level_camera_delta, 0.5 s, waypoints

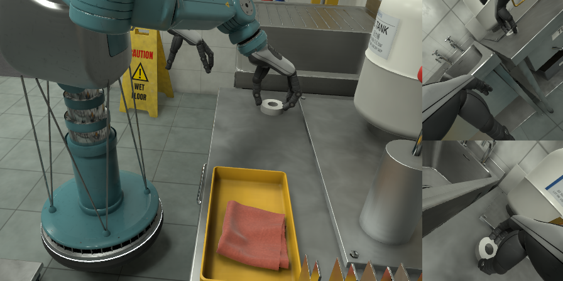R 159 358 742, 0 100 0, 99 0 -13, 46, tips 15 16 124, 21 77 126, 4 77 126. L -50 377 986, 0 100 0, -100 0 8, 96, tips 15 12 123, 21 -106 124, 4 -106 125. Camera 1241, 2 54 84, 100 -4 0

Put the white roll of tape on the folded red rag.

R499505500500500500482t500511499i500493499m500496499 L500500500
